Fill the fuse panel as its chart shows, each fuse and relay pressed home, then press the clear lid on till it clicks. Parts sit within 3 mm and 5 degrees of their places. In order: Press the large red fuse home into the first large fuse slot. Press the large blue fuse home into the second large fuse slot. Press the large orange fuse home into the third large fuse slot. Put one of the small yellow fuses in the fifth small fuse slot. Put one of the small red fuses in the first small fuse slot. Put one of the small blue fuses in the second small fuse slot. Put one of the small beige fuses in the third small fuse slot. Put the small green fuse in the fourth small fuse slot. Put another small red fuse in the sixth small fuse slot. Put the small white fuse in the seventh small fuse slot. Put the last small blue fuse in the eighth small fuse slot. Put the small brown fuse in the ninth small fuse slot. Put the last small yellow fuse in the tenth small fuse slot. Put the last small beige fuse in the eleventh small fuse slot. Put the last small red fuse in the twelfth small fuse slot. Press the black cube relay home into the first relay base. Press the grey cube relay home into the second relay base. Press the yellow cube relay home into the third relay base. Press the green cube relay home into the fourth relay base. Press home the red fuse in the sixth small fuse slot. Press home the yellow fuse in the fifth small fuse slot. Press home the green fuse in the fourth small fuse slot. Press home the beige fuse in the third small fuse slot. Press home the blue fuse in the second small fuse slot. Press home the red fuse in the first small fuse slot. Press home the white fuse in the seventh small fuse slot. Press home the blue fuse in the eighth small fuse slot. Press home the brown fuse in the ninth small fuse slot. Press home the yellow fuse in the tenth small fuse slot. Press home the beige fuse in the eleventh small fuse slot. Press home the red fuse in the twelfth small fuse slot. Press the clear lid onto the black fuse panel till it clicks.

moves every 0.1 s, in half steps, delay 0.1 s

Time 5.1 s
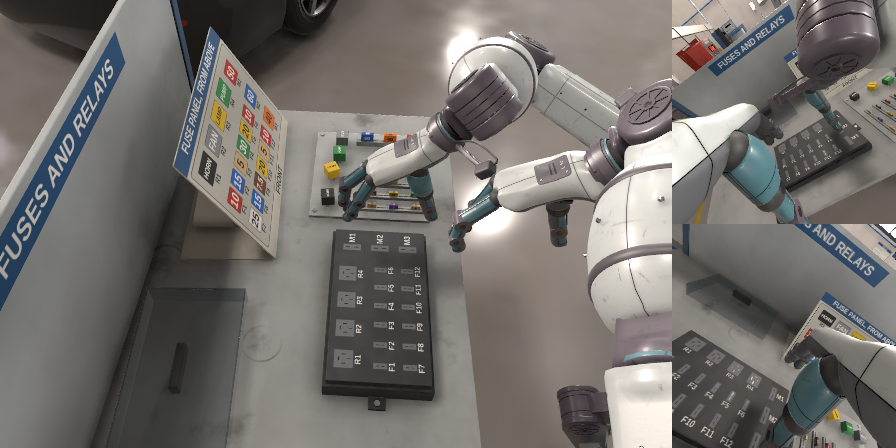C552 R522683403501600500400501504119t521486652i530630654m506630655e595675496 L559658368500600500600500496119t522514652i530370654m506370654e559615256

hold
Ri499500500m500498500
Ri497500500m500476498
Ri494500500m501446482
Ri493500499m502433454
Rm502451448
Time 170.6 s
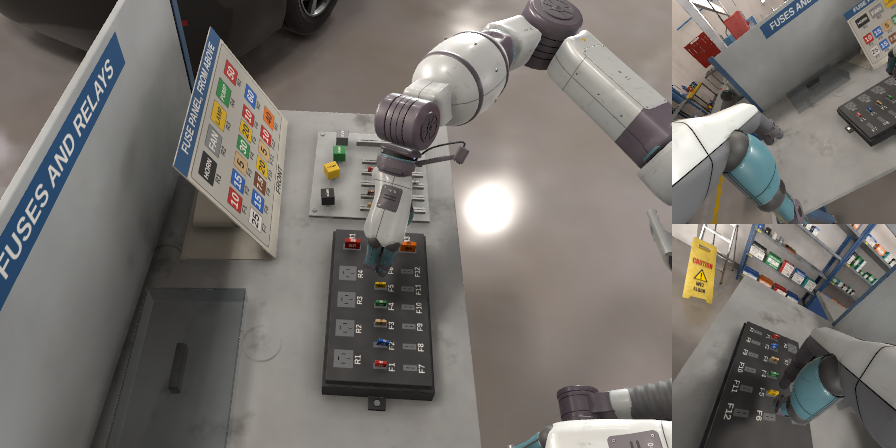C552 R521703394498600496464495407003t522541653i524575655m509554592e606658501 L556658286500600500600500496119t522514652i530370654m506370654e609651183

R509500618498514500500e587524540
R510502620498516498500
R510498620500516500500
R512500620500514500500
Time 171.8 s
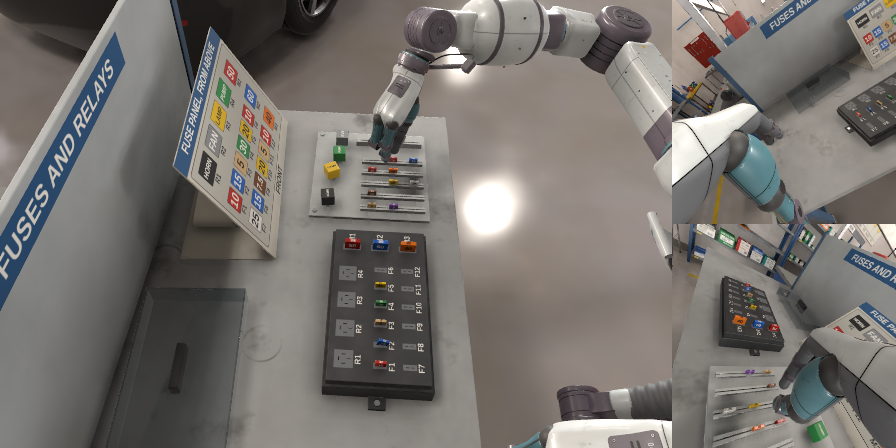C552 R528703466494600492437490423003t522541653i524575655m509554593e652672516 L556658286500600500600500496119t522514652i530370654m506370654e609651183

R507536564500508500500
R503542534
R500534512
hold
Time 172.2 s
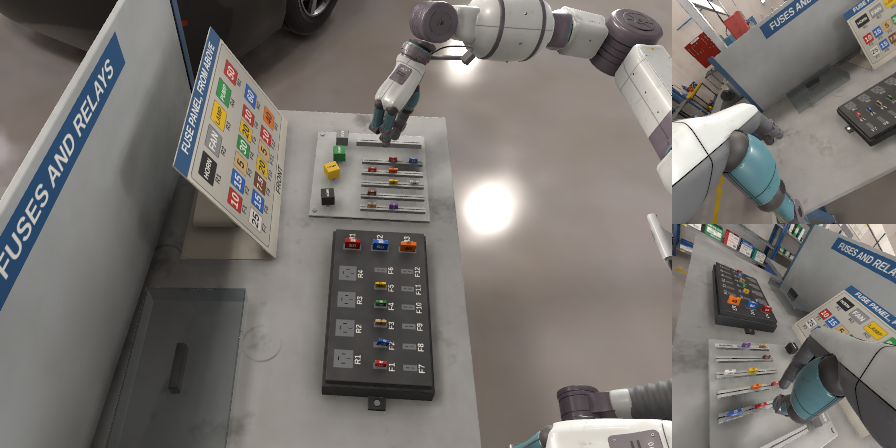C552 R530710480493599492433489427003t522541653i524575655m509554593e658674516 L556658286500600500600500496119t522514652i530370654m506370654e609651183

R500504500
hold
hold
R504506497500488500500
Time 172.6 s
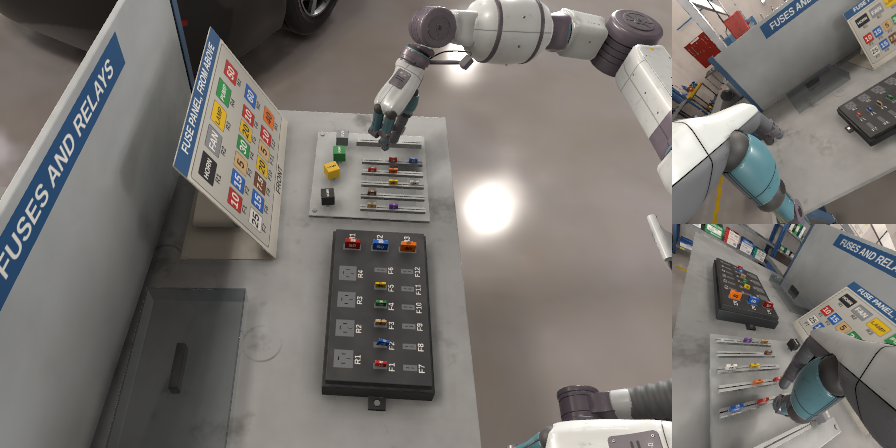C552 R530711480493599492433490427003t522541653i524575655m509554593e658674516 L556658286500600500600500496119t522514652i530370654m506370654e609651183

R507512495500474500500
R509518492500460500500
R511522492500450500500
R511528492500452498500
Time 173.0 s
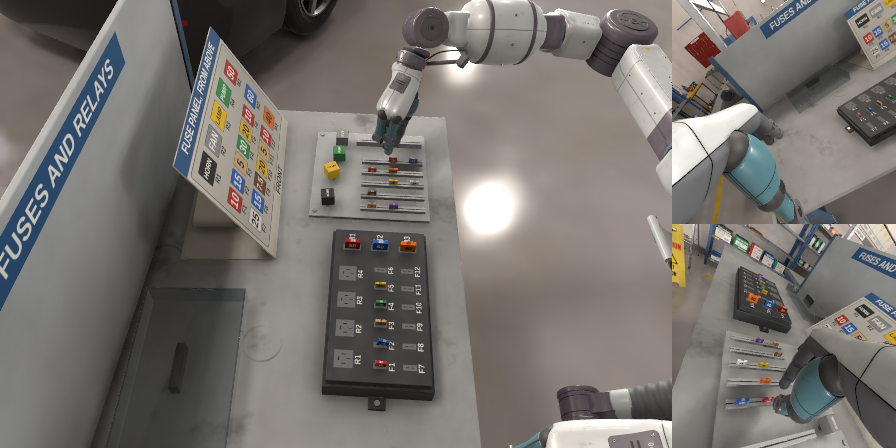C552 R531714479494599491449489415003t522541653i524575655m509554593e655674516 L556658286500600500600500496119t522514652i530370654m506370654e609651183

R509532494500460498500
R505532497500476498500
R502528498
R500518500
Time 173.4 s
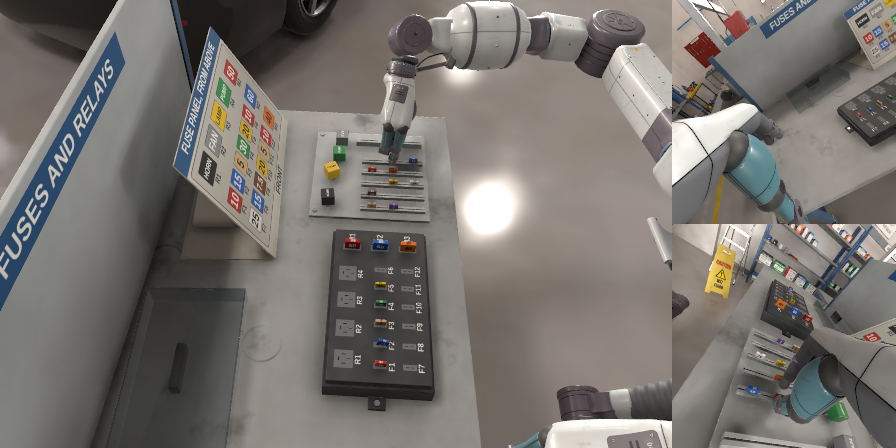C552 R533720478497599490470489405003t522541653i524575655m509554593e648674515 L556658286500600500600500496119t522514652i530370654m506370654e609651183

R500506502502500500500
hold
R500500500
hold
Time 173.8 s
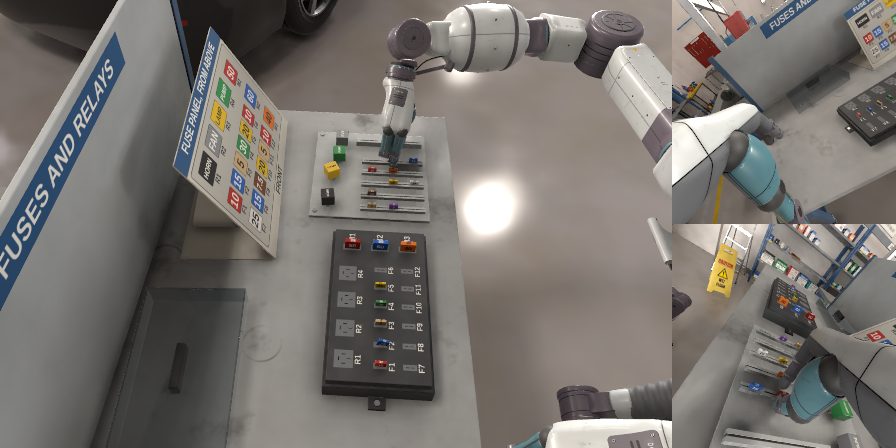C552 R533721478497599490470490405003t522541653i524575655m509554593e648674515 L556658286500600500600500496119t522514652i530370654m506370654e609651183

Rt500503500i501496500
Rt500505500i501494500
Ri501494500
Rt499505500i500494500
Rt499505500i500495500
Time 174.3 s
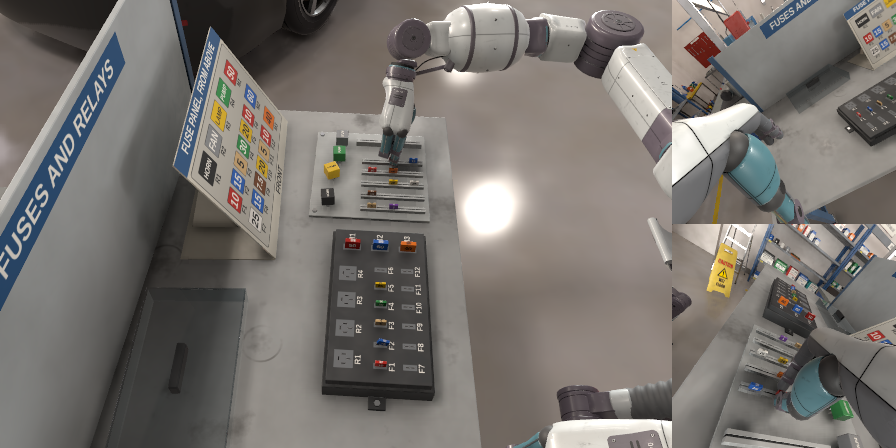C552 R533721478497599490470490405000t522545654i525570655m509554593e648674515 L556658286500600500600500496119t522514652i530370654m506370654e609651183

Rt500503499i500496499
Rt501506498i501493497m500500498
Rt502509496i502491496m500499496
Rt502512496i501494497
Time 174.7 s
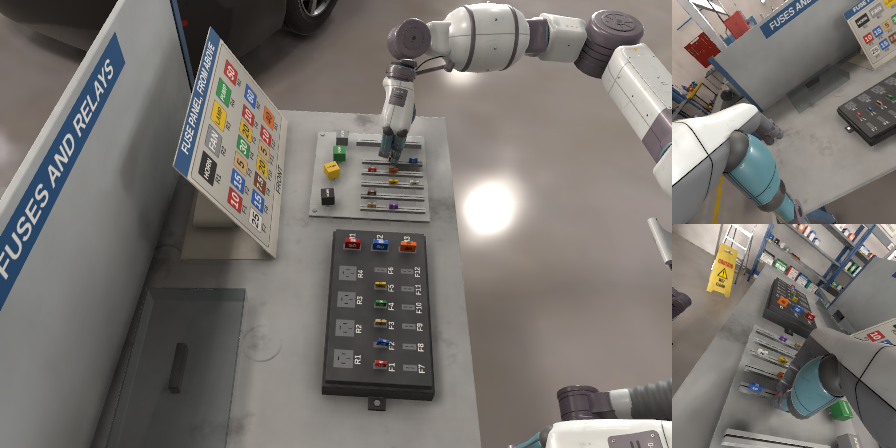C552 R533721478497599490470490405000t521545654i525565655m509554592e648674515 L556658286500600500600500496119t522514652i530370654m506370654e609651183

Rt502512496i501495497m500500496
Rt502511497m500500496
hold
Rt501509497m500500496
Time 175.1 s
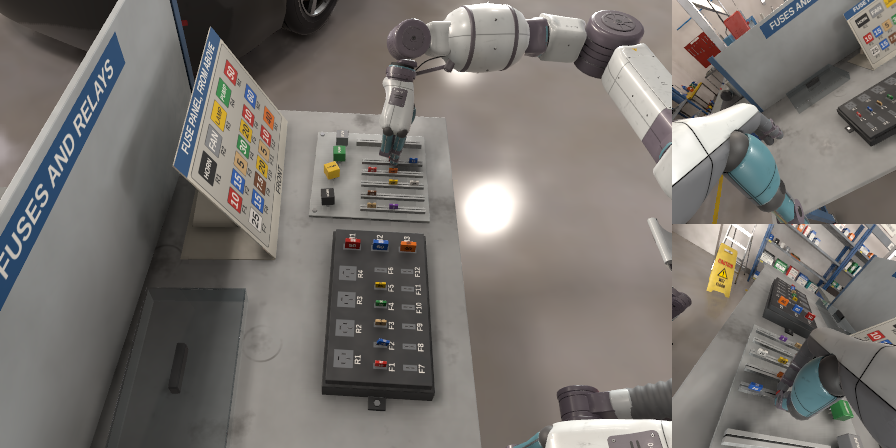C552 R533722478497599490470490405000t522547653i525568655m509554586e648674515 L556658286500600500600500496119t522514652i530370654m506370654e609651183

R500498498
R500488498i501491497m500500496
R500474498
R500454498m500501497
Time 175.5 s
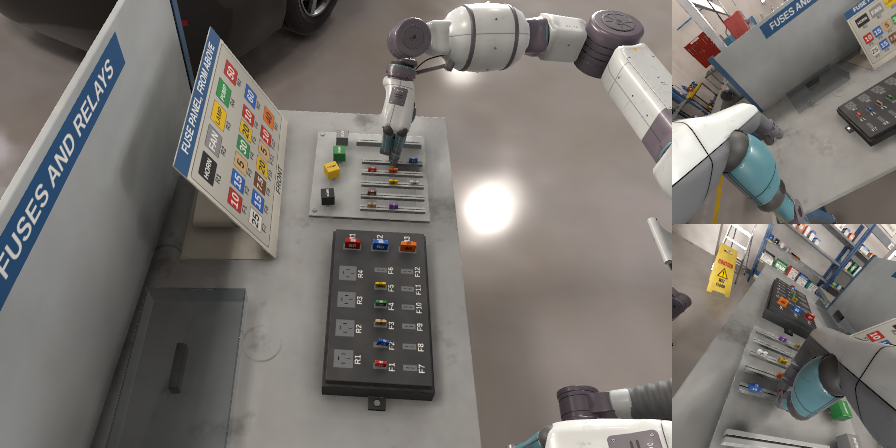C552 R533720478497599490470490405000t521548653i525568655m509554582e648674515 L556658286500600500600500496119t522514652i530370654m506370654e609651183

R499436496
R496424482
R495426462t502507498m500501498
R490448431
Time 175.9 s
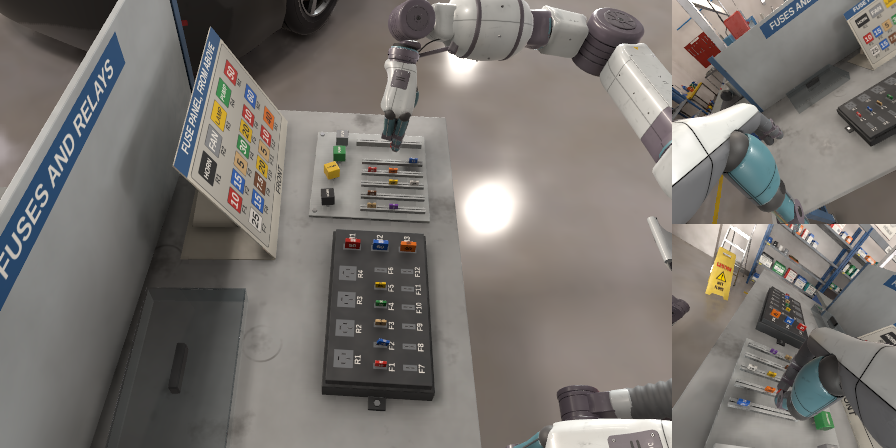C552 R532706474497599490470490405000t521548653i525568655m509555579e646672515 L556658286500600500600500496119t522514652i530370654m506370654e609651183

R485472405e471486498
R484492389e469488496
R483498385e464490495
R485502383498500500500e458492494
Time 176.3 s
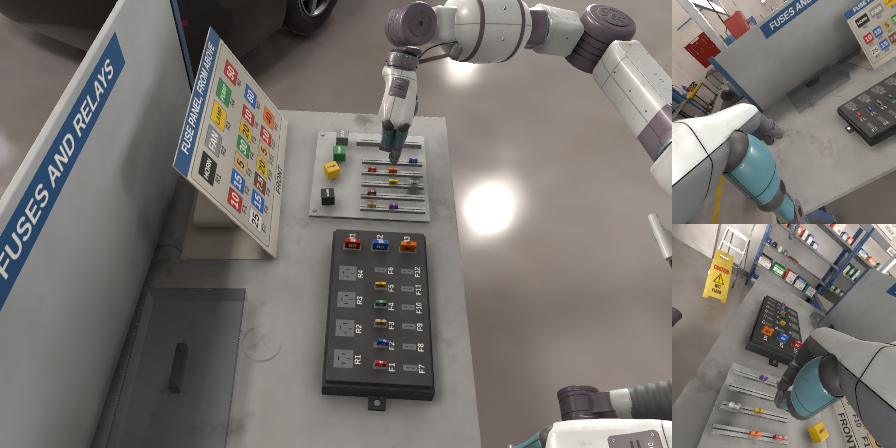C552 R529702454497600491470491405000t522548653i525568655m509556578e639670514 L556658286500600500600500496119t522514652i530370654m506370654e609651183

R484502381e453490489
R484500381e449488488
R484500381e444488485
R482500381e439488480
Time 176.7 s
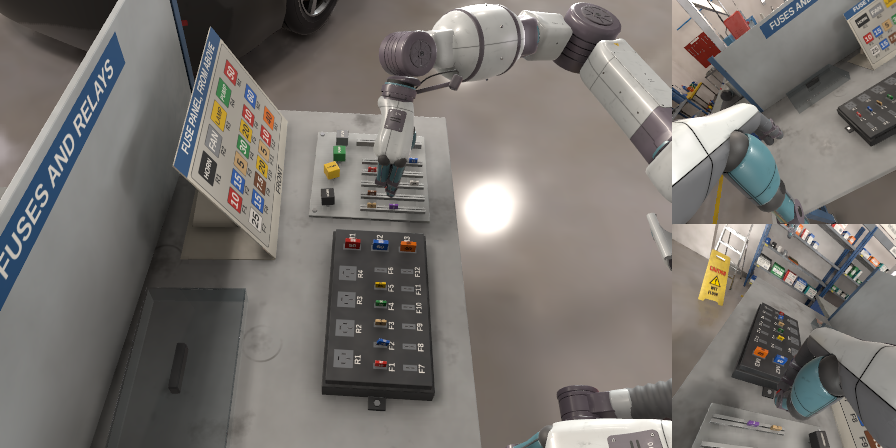C552 R526702430498600491470490405000t522548653i525568655m509556578e629668511 L556658286500600500600500496119t522514652i530370654m506370654e609651183

R483500383e436488478
R484502389e436488476
R486502397e440488475
R489504414e449490478
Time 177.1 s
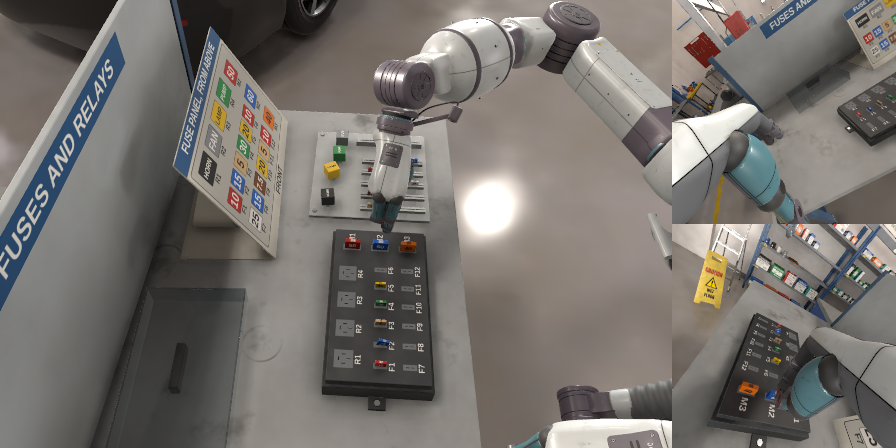C552 R522702408498600491470491405000t522548653i525568655m509556578e615665506 L556658286500600500600500496119t522514652i530370654m506370654e609651183

R491508433e460492482
R495524452
R496538468
R499540484
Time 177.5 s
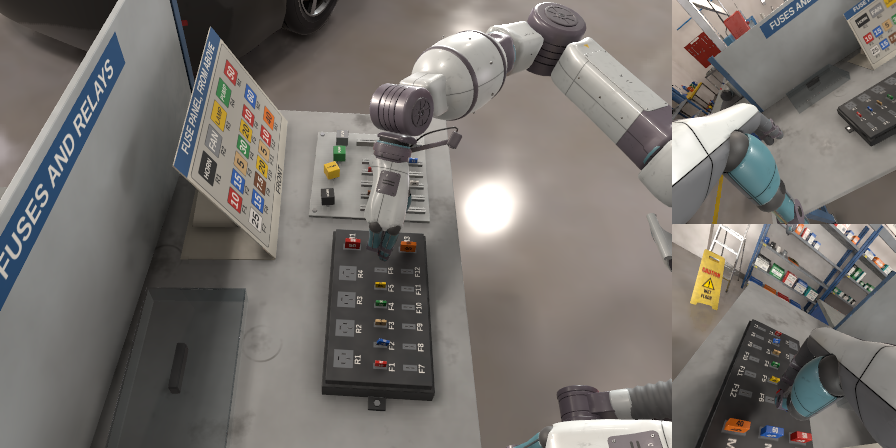C552 R521706397498600491470490405000t522548653i525568655m509556578e608664503 L556658286500600500600500496119t522514652i530370654m506370654e609651183

R499530496
R500516500
R500506500
hold
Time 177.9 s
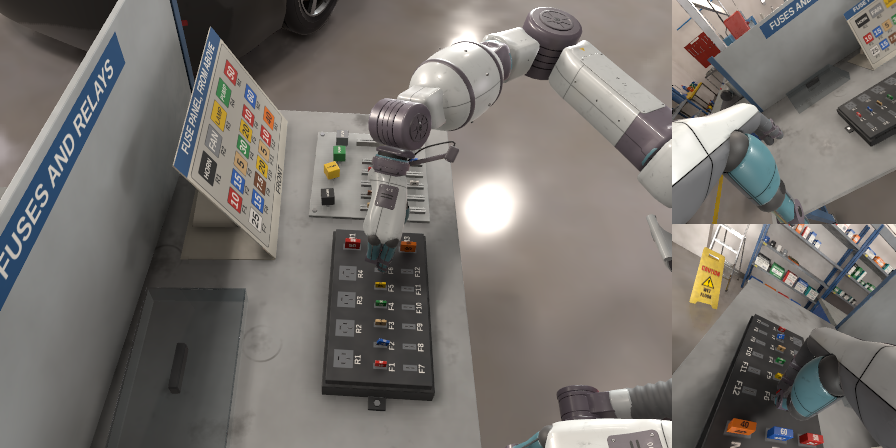C552 R520710396497599490470490405000t522548653i525568655m509556578e608666503 L556658286500600500600500496119t522514652i530370654m506370654e609651183

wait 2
R502504502
R502508502
R502512502
R502512502
